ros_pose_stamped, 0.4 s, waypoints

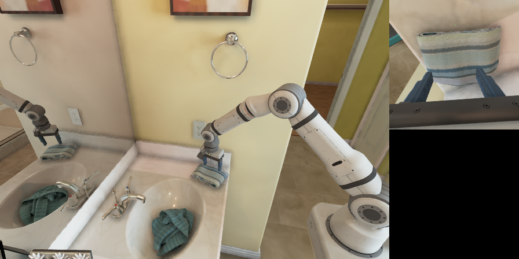R 590 -299 973, -6 -15 -99, 93 -36 0, 75. Camera 498 548 1694, 18 -84 -51, -98 -21 0
pose: {position: {x: 0.5896, y: -0.2992, z: 0.9733}, orientation: {x: 0.821, y: 0.566, z: -0.067, w: 0.044}}
gripper: {position: 0.0748}

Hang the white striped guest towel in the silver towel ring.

pose: {position: {x: 0.5876, y: -0.3026, z: 0.9220}, orientation: {x: 0.821, y: 0.566, z: -0.065, w: 0.041}}
